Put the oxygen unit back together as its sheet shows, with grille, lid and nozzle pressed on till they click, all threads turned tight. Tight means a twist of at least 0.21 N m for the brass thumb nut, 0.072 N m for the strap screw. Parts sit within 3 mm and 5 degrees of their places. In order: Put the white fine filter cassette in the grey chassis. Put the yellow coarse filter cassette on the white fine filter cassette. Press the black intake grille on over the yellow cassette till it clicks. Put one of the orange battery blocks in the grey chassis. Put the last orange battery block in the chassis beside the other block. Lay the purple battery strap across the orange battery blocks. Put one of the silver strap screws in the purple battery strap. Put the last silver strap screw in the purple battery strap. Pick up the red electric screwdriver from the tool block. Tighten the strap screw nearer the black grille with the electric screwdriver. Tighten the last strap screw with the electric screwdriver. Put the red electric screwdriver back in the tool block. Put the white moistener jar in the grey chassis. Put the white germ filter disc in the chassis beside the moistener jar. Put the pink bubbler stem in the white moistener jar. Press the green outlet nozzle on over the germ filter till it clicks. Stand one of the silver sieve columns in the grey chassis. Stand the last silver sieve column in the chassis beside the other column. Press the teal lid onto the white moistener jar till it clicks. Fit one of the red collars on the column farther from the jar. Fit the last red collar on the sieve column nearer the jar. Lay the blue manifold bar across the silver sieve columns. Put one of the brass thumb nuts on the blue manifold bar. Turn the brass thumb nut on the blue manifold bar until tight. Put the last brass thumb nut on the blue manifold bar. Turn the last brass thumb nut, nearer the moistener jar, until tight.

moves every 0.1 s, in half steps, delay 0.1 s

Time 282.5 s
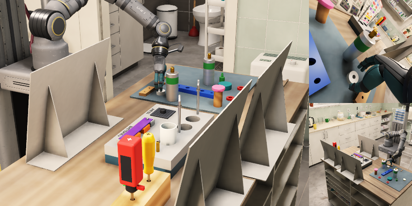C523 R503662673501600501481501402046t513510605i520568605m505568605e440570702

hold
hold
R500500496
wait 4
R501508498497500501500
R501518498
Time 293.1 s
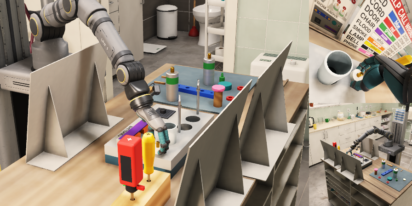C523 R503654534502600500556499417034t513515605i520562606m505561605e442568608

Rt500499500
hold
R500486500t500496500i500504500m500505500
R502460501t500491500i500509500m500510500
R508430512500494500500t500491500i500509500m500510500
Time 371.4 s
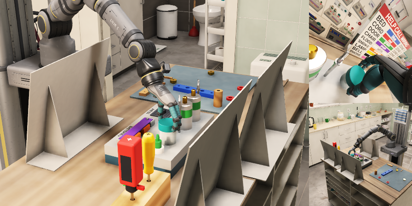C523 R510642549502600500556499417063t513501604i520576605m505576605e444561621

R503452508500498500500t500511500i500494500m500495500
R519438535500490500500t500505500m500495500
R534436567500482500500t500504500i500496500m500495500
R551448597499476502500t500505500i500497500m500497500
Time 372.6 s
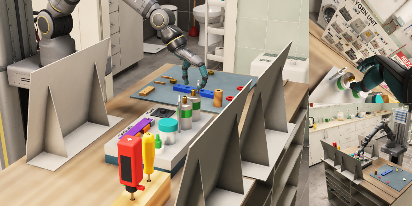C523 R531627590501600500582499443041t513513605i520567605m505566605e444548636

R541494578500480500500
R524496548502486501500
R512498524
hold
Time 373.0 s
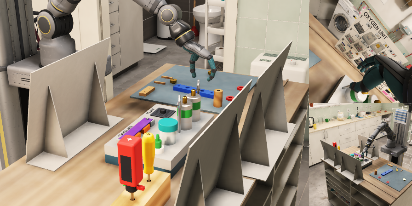C523 R537626602501600500588499452041t513513605i520567605m505566605e446548639

R500500500500500500500
hold
hold
R500500500
hold
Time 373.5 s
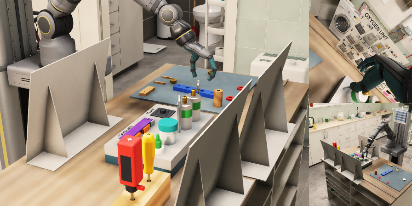C523 R537626603501600500588499452041t513513605i520567605m505566605e446548639

B500504500
B500516500
B500532500
B501544500
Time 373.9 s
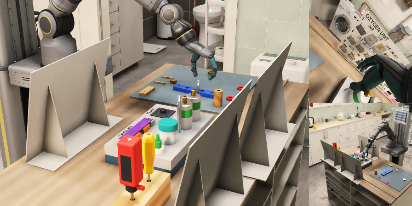C523 R539626606501600501588499452041t513513605i520567605m505566605e447548642

B501550500
B501549500
B500541500
B500528501
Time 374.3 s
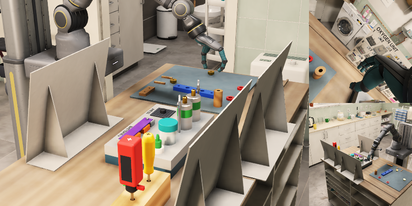C523 R549626626501600500588499452041t513513605i520567605m505566605e456548660

hold
hold
hold
hold
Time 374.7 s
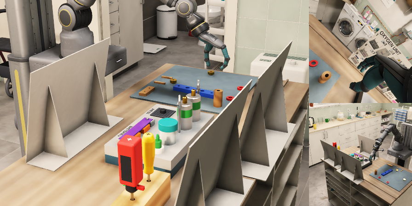C523 R550626630501600500588499452041t513513605i520567605m505566605e459548667

hold
hold
hold
R509504516500498500500
R522514536500494500500
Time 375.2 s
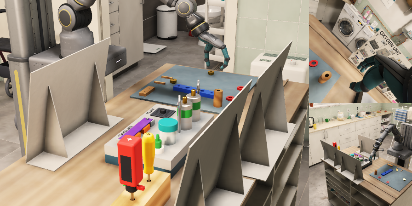C523 R551626630501600500588499452041t513513605i520567605m505566605e459548667

R538536564500490500500
R548556581500488500500
R554570594500486500500
R557574601500484500500
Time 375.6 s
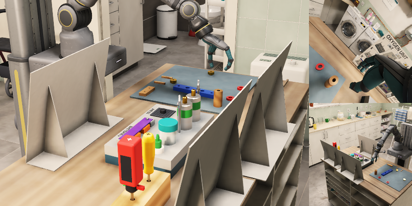C523 R556631638501600500590499456041t513513605i520567605m505566605e463550669

R560574605500482500500
R562572607500482500500
R563568608500482500500
R565564611500482500500
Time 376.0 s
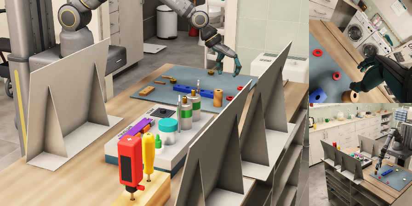C523 R565643655500600500594500465042t513513605i520567605m505566605e473558675

R564560612500482500500
R562556612500482500500
R556552601500484500500
R548548583501486498500
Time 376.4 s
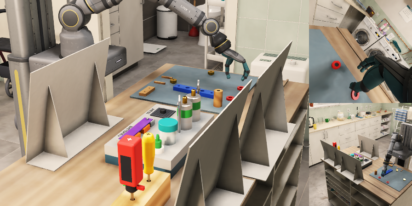C523 R576653673499600500597501475042t513513605i520567605m505566605e481569682

R532544555501490498500
R518538531
R508528514
R502518505
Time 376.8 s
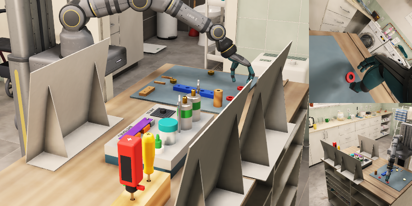C523 R582661685499600500598501481042t513513605i520567605m505566605e485580686

R500510500
hold
hold
hold
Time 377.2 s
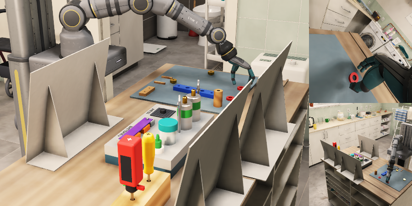C523 R583663685500600500598500481042t513513605i520567605m505566605e486582687

hold
R499514497
R500526496500498500500t500502500i500497500m500497500
R500526496t500505500i500495500m500495500
R500516496i500495500m500495500
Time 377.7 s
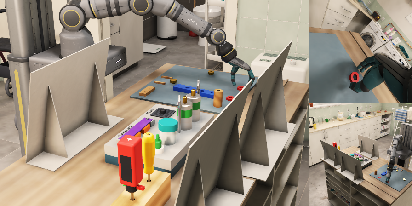C523 R583665685500600500598500481041t513513605i520566606m505566605e486584687

R499506497t500504500i500495500m500495500
Rt500504500i500494500m500495500
Rt500504500i500494500m500495500
Rt500504500i500494500m500495500
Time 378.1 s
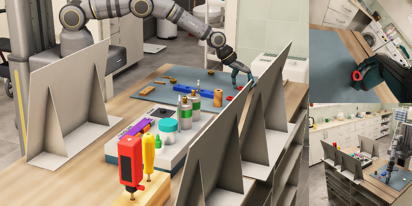C523 R583667685500600500598500482029t513518605i520560606m505559605e486585686

Rt500499500m500495500
Rt500504499i500497499m500498499
Rt501511497i499496498m500497498
Rt501518495i499494498m500495497
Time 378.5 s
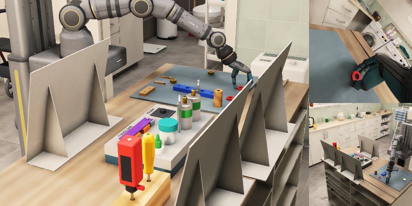C523 R583667685500600500598500482026t513518605i520556606m505555606e486585686

Rt501518495i499493498m500494497
Rt501516496i499492498m500493498
hold
hold
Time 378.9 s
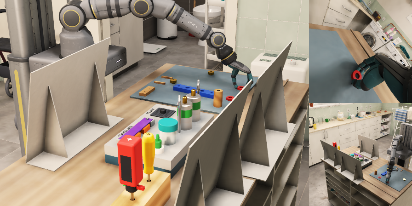C523 R583667685500600500598500482023t513521604i520556605m505556605e486585686

R498476495500502500500
R493452484500504500500
R482432459500510500500
R470424428500516500500
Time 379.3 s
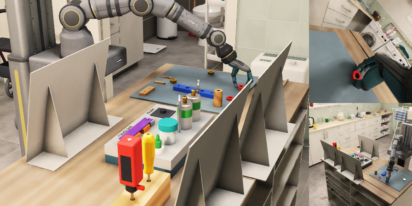C523 R582665684500600500598500481023t513521604i520556605m505556605e486583686

R458424404500520500500
R451426393500524500500
R447430387500526500500
R445434387500526500500
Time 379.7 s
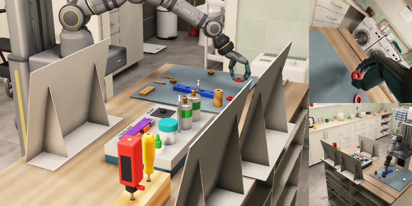C523 R577653671500600500596500471023t513521604i520556605m505556605e481570682

R443436386499526502500
R442438383499526502500
R442440383499526502500
R439442385502526501500
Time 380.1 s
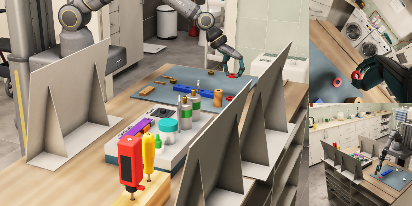C523 R568642653500600500591500458023t513521604i520556605m505556605e475560677

R439442385502528501500
R438442384500528500500
R437446386499528502500
R435446385499526502500
